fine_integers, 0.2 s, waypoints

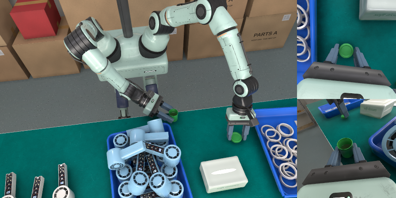R 331 160 21, 45 81 -38, 87 -49 0, 38. L 470 396 27, 33 -4 -94, -14 -99 0, 47. Camera 901 62 842, -64 0 -77, 10 99 -7
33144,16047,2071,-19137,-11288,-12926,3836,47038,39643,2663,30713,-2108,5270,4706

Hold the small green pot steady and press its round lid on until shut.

33147,16039,2077,-19153,-11293,-12936,3252,46145,37126,6608,30579,-2768,5177,3700
